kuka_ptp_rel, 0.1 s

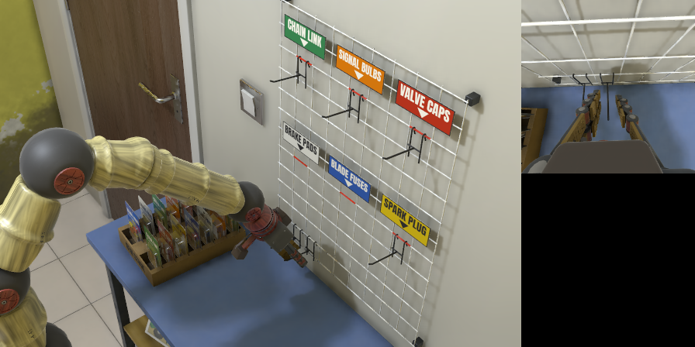R joints -11 -6 34 104 6 18 -9, 614 124 111, 48 13 -87, 26 -97 0, 31. Torso joints 91. Base. Camera 133 -851 1249, 29 71 -64, 92 -39 -1

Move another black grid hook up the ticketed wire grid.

PTP_REL {A1 0.02, A2 0.12, A3 0.01, A4 -0.13, A5 0.04, A6 0.00, A7 -0.06}
